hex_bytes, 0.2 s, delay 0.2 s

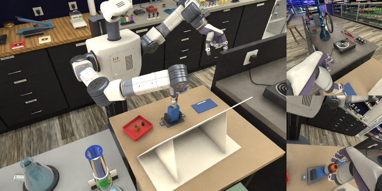R 121 596 688, 0 100 0, 24 0 97, 34, tips 15 22 125, 23 72 125, 7 71 125, -10 40 66, -22 39 59. L 341 454 863, 13 87 -48, -97 0 -26, 48, tips 16 -4 124, 15 -89 125, 6 -43 74, -10 -40 66, -21 -39 60. Base. Camera 743, -3 64 77, 100 4 0

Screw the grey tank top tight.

7FD80B7FF81080B8EDBCB8007DC7F58007D08008037D0800800800800800800800800800800800800800802800800800800800800800800800800800800800800800800800800
